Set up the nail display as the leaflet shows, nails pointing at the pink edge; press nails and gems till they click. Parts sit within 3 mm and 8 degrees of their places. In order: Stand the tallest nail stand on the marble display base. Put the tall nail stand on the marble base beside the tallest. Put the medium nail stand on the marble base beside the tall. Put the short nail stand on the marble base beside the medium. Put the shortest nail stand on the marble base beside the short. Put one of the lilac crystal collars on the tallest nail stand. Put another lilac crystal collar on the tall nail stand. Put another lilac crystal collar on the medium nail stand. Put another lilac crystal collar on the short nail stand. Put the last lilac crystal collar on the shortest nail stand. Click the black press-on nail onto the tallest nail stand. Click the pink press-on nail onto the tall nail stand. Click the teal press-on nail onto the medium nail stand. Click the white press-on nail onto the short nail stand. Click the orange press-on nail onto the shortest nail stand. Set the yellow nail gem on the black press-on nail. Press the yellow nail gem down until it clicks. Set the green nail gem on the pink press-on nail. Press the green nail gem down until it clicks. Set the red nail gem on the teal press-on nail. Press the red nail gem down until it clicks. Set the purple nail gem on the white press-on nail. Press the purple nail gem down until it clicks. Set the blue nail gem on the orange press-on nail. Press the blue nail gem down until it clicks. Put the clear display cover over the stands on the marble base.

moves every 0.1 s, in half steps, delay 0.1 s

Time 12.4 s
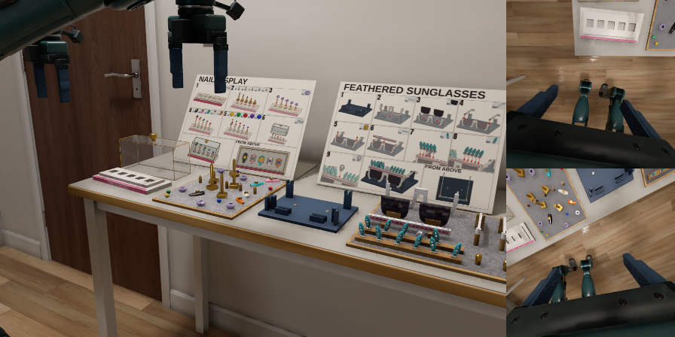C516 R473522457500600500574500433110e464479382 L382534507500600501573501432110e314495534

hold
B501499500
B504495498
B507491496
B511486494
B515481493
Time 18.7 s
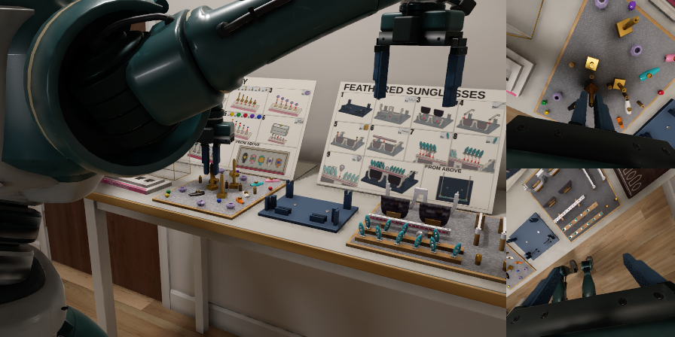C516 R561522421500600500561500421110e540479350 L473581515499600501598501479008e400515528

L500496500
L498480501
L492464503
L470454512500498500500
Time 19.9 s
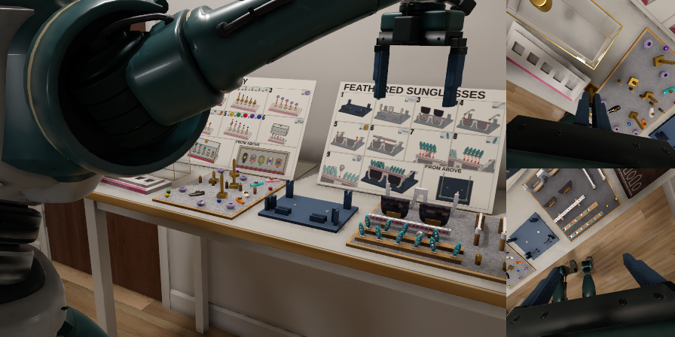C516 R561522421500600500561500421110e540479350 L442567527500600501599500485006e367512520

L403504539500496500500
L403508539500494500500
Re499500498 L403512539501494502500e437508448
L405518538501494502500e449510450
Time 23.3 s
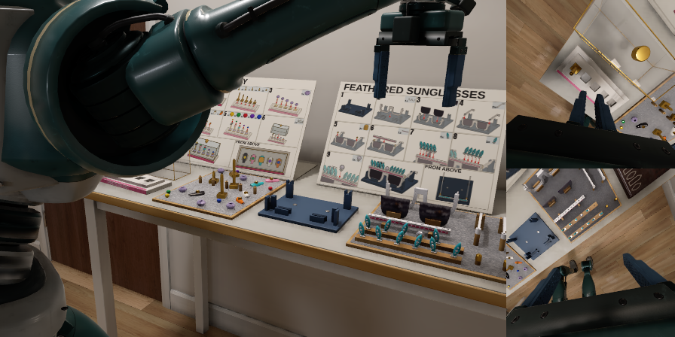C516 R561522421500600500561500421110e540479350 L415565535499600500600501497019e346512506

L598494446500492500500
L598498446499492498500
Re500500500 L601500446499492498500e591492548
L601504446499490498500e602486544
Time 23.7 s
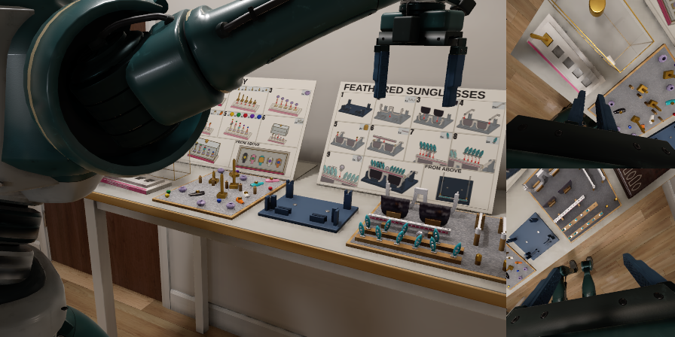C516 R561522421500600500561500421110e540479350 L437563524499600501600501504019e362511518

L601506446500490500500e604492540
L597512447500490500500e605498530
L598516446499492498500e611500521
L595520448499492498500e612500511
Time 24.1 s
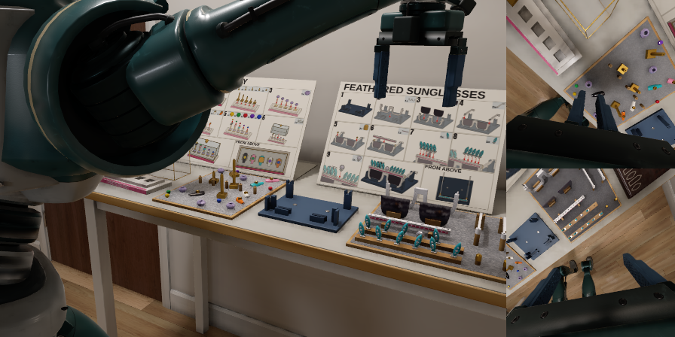C516 R561522421500600500561500421110e540479350 L458565513499600501599501511019e385510526

L593530449499492498500
L578536459501494497500
L551540472500496500500
L526532485
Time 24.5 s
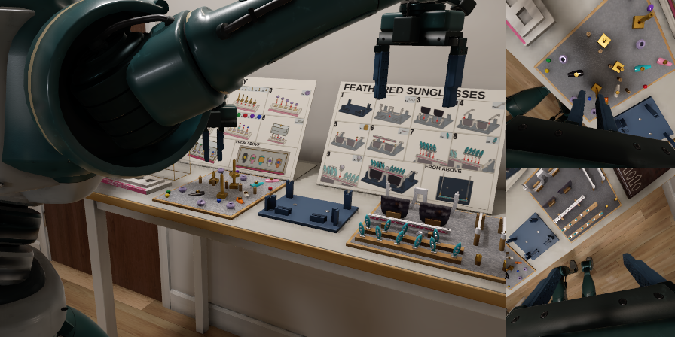C516 R561522421500600500561500421110e540479350 L477570502500600501599500516019e407511527

L509516496
L503504501501500497500
hold
hold
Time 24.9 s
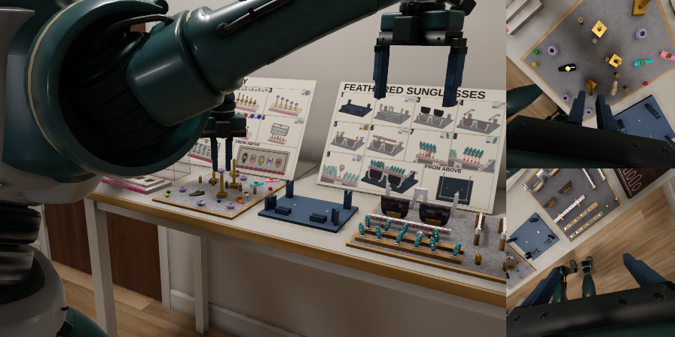C516 R561522421500600500561500421110e540479350 L481575500499600501599500517019e411513527

L498514501
L498528501
L498536501
L500534500
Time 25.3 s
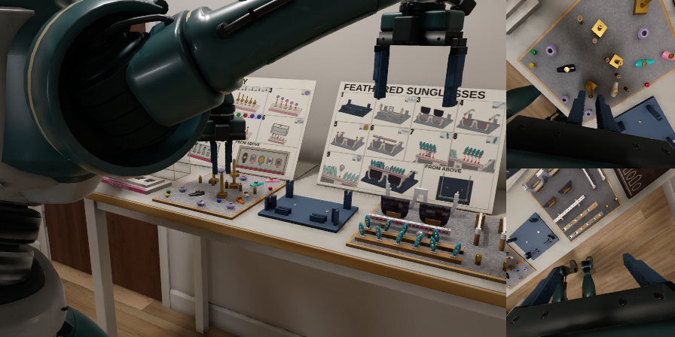C516 R561522421500600500561500421110e540479350 L481577501500600501599500517019e411514527

L502526499
L500518500
L500508500
L500504500
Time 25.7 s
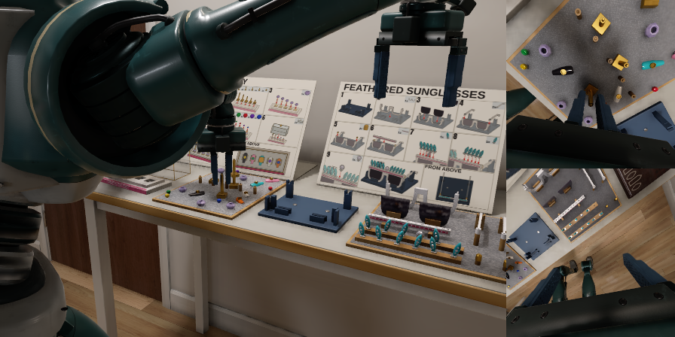C516 R561522421500600500561500421110e540479350 L481583501500600501599500517019e411517527

hold
hold
L500500500500500500480
hold
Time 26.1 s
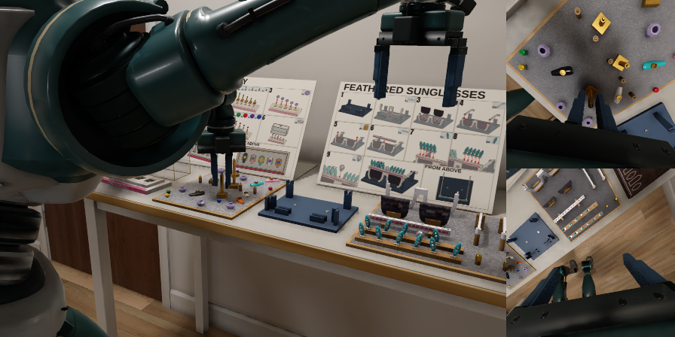C516 R561522421500600500561500421110e540479350 L481584501500600501599500517019e411517527

hold
hold
L498496501
L493482504
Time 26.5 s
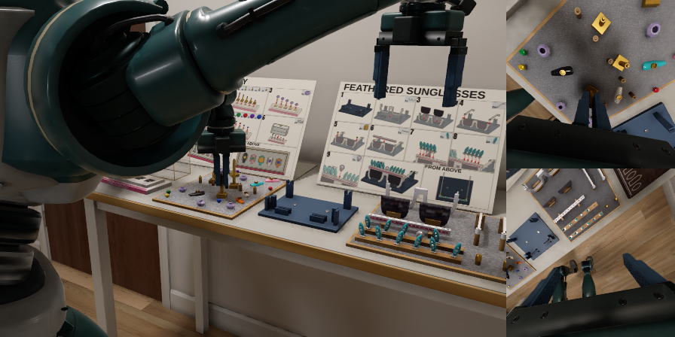C516 R561522421500600500561500421110e540479350 L481584501500600501599500517006e411517527

L484468508500502500500
L459460522500508500500
L435460535500512500500
L418466543500514500500
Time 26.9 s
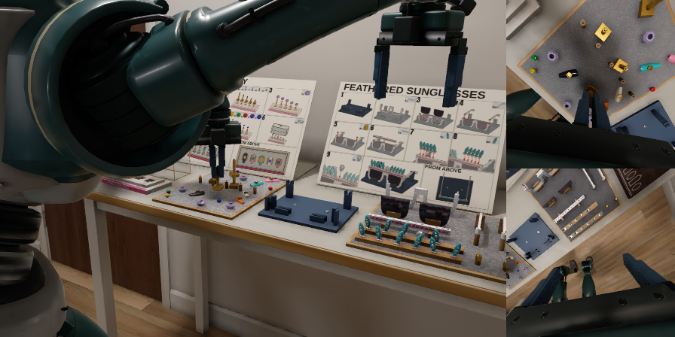C516 R561522421500600500561500421110e540479350 L477578503500600501599500514006e406515528

L411474546499514503500
L409480547499516503500
L408484550500516500500
L408490550500516500500
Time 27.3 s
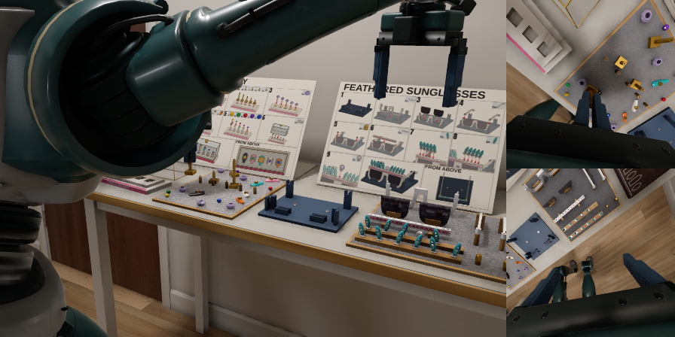C516 R561522421500600500561500421110e540479350 L458572512500600501600500504006e384512526

L406494549501516502500
L406496549501516502500
L404500550501516502500
L406504549501516502500
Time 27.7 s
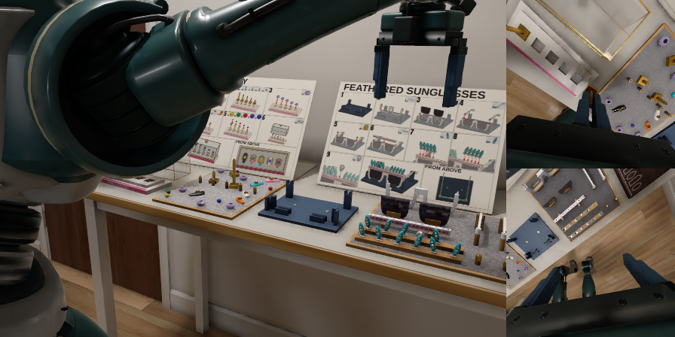C516 R561522421500600500561500421110e540479350 L438570523500600501600500492006e363512518

L406510549500516500500
L412516548498514501500
Re501500502 L417524544499514503500e453506457
L440532532501510502500
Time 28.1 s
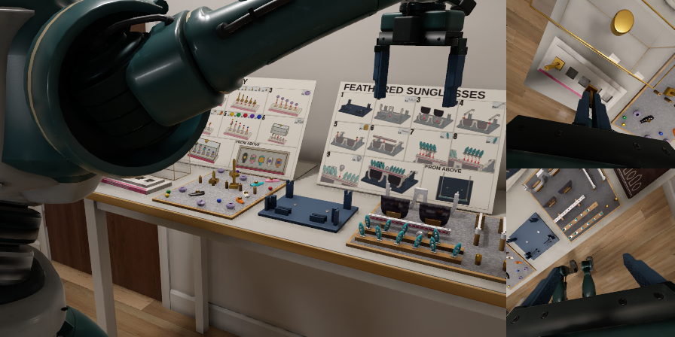C516 R561522421500600500561500421110e540479350 L418572533500600500598500481006e348512507

L465532520502506499500
L484522508
hold
L500500500
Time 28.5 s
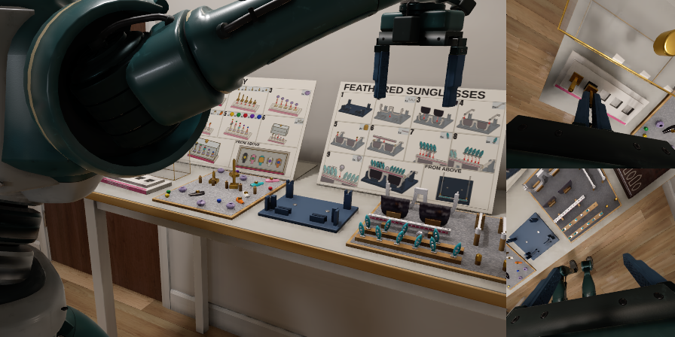C516 R561522421500600500561500421110e540479350 L409578538500600500597500475006e343513503

hold
hold
L500504500
L500510500500498500500
L500516500
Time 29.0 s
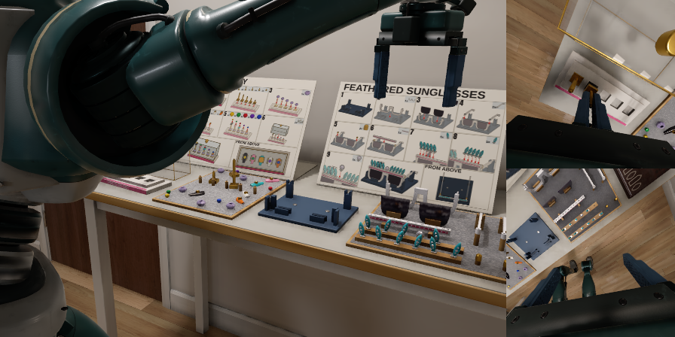C516 R561522421500600500561500421110e540479350 L409579538500600501597500476006e343513503

L500516500
L500516500
L502512499
L500508500
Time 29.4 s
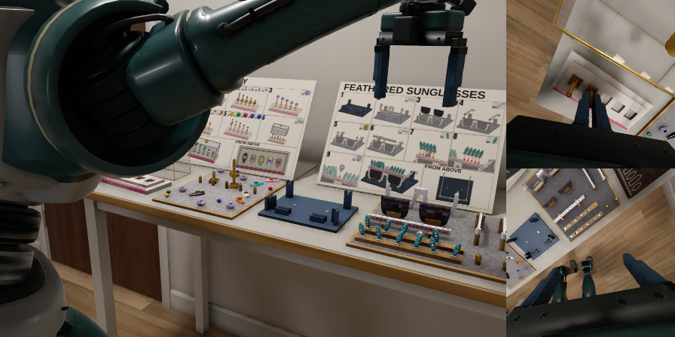C516 R561522421500600500561500421110e540479350 L409582538500600501597500476006e343512503

hold
hold
hold
L500500500500500500510
hold
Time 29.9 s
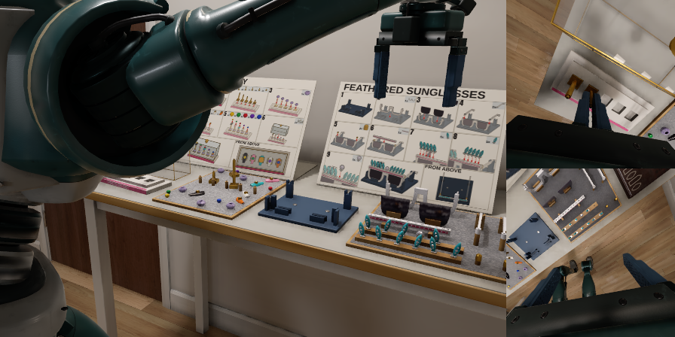C516 R561522421500600500561500421110e540479350 L409583538500600501597501476006e344512504

hold
hold
L500488500
L500466500
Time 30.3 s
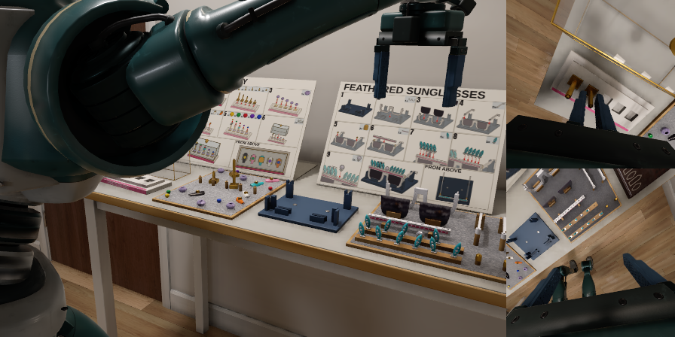C516 R561522421500600500561500421110e540479350 L409583538500600501597501476016e344512504

L507450500
L520444501500502500500
L547450503498506501500
L580458506498510501500
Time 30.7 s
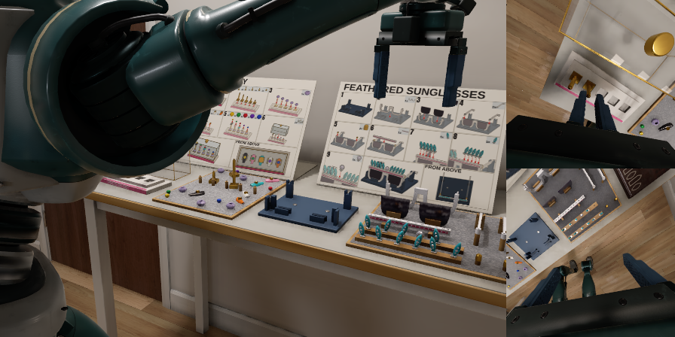C516 R561522421500600500561500421110e540479350 L411574538500600501597500476016e344512504

L601474506500514500504
L610484508500516500500
L611490507500516500500
L611496507500516500500
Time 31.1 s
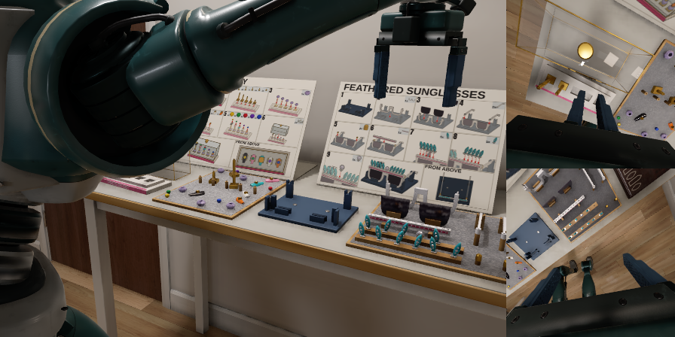C516 R561522421500600500561500421110e540479350 L431567539499600500594501467020e359512516

Re500500500 L611502507500516500500e603492541
L611504507502516499500e603492534
L613506508502516499500e606494524
L614514507502516499500
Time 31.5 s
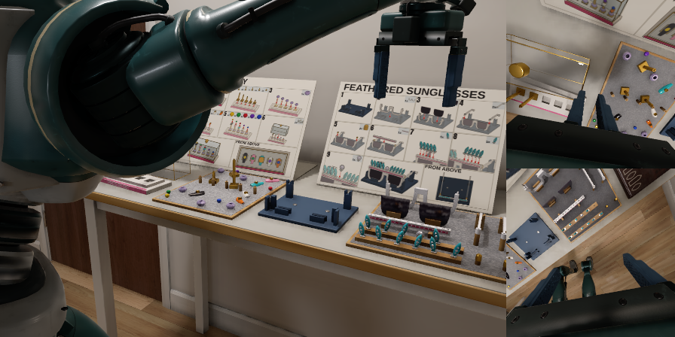C516 R561522421500600500561500421110e540479350 L454567541499600500590501456020e381511525

L610520508502516499500
L604528506500516500500
L587536506500512500500
L560540504502508499500
